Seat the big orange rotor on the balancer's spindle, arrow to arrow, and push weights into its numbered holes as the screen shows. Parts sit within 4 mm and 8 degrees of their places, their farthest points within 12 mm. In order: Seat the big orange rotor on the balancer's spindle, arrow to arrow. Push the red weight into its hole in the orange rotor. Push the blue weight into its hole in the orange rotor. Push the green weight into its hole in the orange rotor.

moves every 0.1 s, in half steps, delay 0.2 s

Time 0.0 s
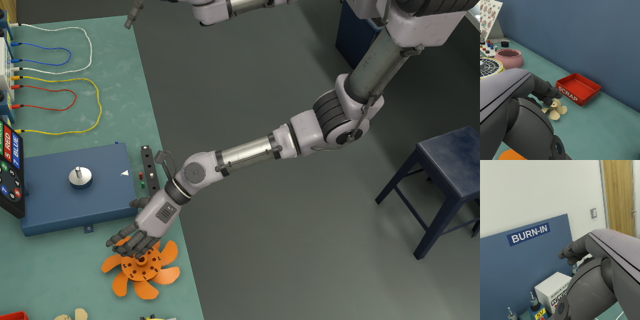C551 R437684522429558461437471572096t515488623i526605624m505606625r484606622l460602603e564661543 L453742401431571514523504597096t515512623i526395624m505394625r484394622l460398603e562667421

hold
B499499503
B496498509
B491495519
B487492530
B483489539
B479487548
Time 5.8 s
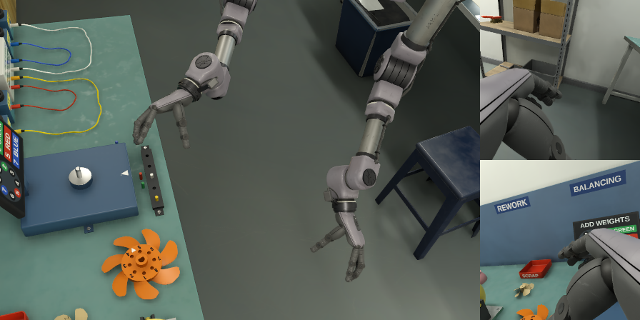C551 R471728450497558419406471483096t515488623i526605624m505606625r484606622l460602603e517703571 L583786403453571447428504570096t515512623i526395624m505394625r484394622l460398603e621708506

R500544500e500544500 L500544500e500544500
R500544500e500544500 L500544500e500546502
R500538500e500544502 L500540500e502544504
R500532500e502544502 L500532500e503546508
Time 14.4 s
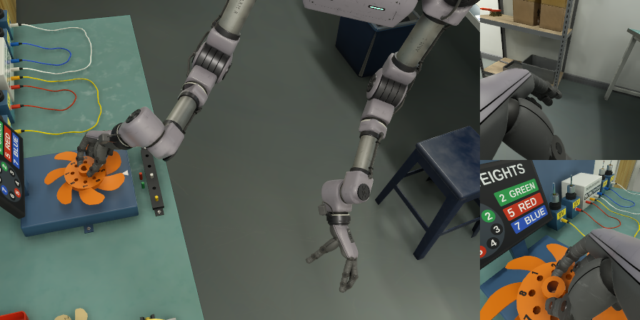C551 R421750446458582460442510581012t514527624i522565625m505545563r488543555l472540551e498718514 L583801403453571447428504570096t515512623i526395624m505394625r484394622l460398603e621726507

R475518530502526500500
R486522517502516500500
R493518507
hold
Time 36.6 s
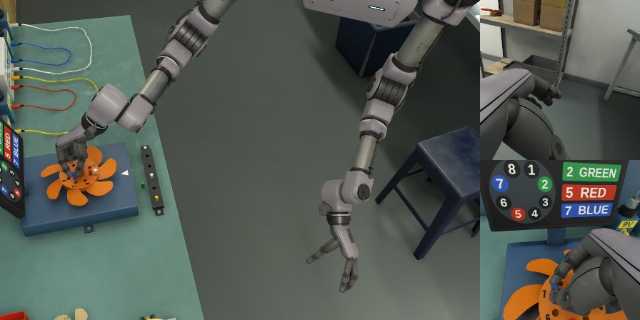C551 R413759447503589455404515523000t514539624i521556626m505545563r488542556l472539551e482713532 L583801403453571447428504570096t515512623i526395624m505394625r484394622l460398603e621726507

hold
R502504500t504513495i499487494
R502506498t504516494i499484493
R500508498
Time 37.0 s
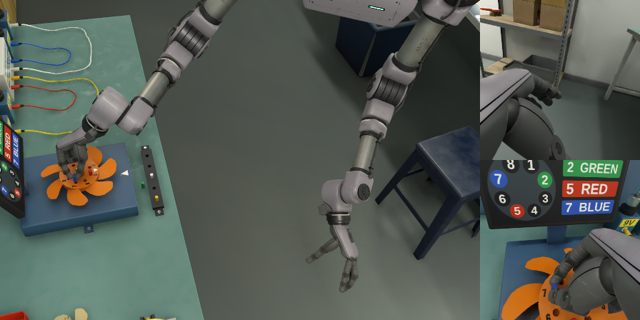C551 R413760447502589455404514523000t515538624i521556625m505545563r488543556l472540551e483713532 L583801403453571447428504570096t515512623i526395624m505394625r484394622l460398603e621726507

R500508500
R502510500
R502512502
hold
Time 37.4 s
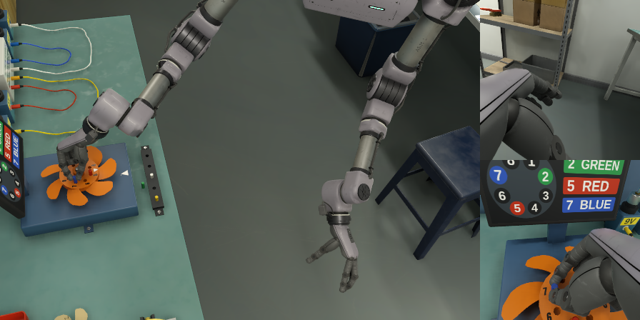C551 R413762447502589455404514523000t514539624i521556625m505545563r488543556l472540551e483714531 L583801403453571447428504570096t515512623i526395624m505394625r484394622l460398603e621726507

hold
hold
R504508502t505518493i498482492
R504512502i498481491
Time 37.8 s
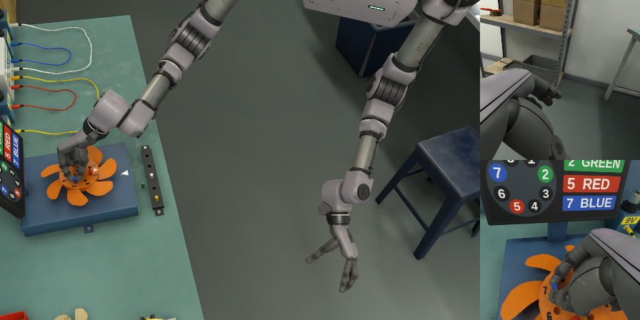C551 R413762447502589454404514523000t514539624i521556625m505545563r488543556l472540551e484714531 L583801403453571447428504570096t515512623i526395624m505394625r484394622l460398603e621726507

R504514502
R504516502
hold
R506512505
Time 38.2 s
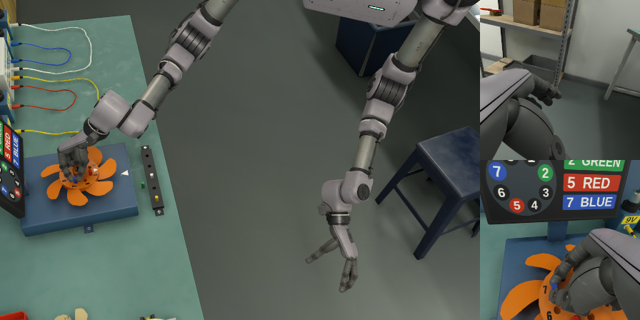C551 R413763447502589454404514523000t514539624i521556625m505545563r488543556l472540551e484714531 L583801403453571447428504570096t515512623i526395624m505394625r484394622l460398603e621726507

hold
hold
R504512504
R504514504
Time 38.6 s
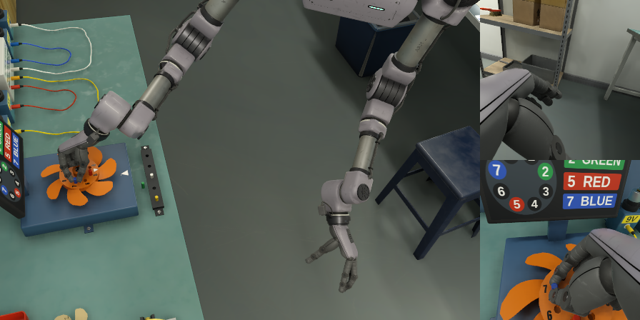C551 R413763447501589454404514523000t514539624i521556625m505545563r488543556l472540551e484714531 L583801402453571447428504570096t515512623i526395624m505394625r484394622l460398603e621726507

hold
R506516505
hold
hold
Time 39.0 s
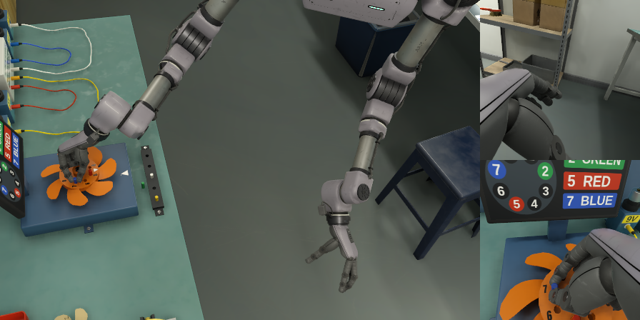C551 R413764447501589454404514523000t514539624i521555625m505545563r488543556l472540551e484714531 L583801402453571447428504570096t515512623i526395624m505394625r484394622l460398603e621726507

hold
R504510504t503510497i499490496
R504506504t499500500i500499500
R502502502t500499500i500501500
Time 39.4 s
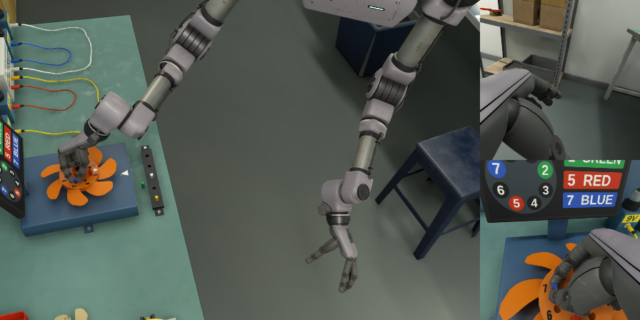C551 R413764447501589454404514523000t514539624i521556625m505545563r488543556l472540551e484714531 L583801402453571447428504570096t515512623i526395624m505394625r484394622l460398603e621726507

R500500500
Rt501499500i500500499
hold
R500498500t500498500i500501500
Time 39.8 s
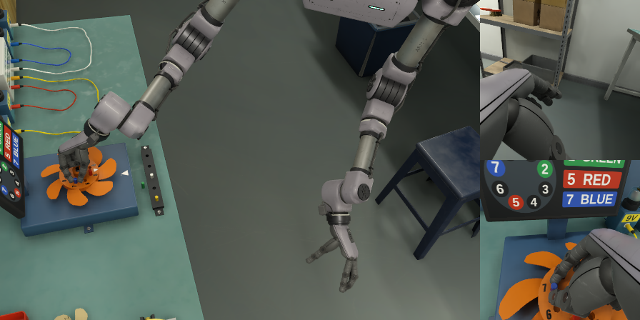C551 R413764447502589455404514523000t514537624i521558625m505545563r488543556l472540551e484714531 L583801403453571447428504570096t515512623i526395624m505394625r484394622l460398603e621726507

R500496500t500498500i500501500
R498488500i500501500
R498480502500500502500t501502500m500499511r500497510l501497508
R498478502t501505500i500497500
R498484500500500502500
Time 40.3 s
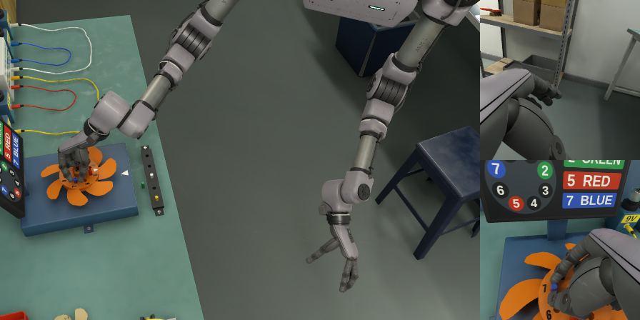C551 R413763447502589455404514523002t514535624i522559625m505545563r488543556l472540551e484714531 L583801403453571447428504570096t515512623i526395624m505394625r484394622l460398603e621726507

R500492498t500504500i500497500l500500502
Rt500504500i500497500m500500501
R500502500i500497500
R500508502i500496500
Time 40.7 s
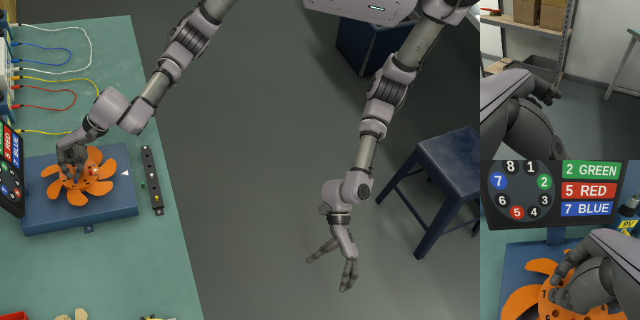C551 R413760447501589454404513523000t515540624i521556625m505544574r489540566l473537559e483713532 L583801403453571447428504570096t515512623i526395624m505394625r484394622l460398603e621726507

R500512502i500496500
R502514502i500496500
R502514502t500505498i499496498m500500499r500500499l500500499
R504518504t500510497i499492497m500500497r500500497l500500498
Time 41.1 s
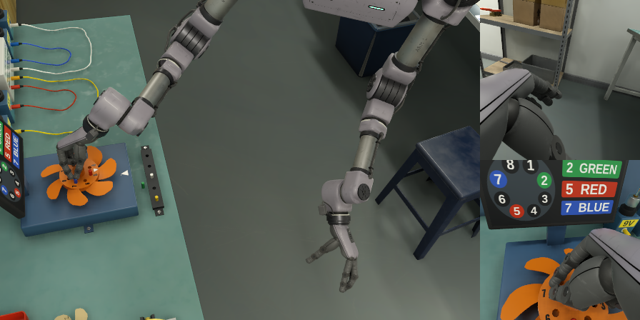C551 R413761447501589454404513523000t515542625i521553626m505544574r489540566l473537559e483714532 L583801403453571447428504570096t515512623i526395624m505394625r484394622l460398603e621726507

R506522505t501514496i499489495l500500497
R505522506t501513496m500500497r500500497
R505524506m500500497r500500497l500500498
Rm500500497l500500498
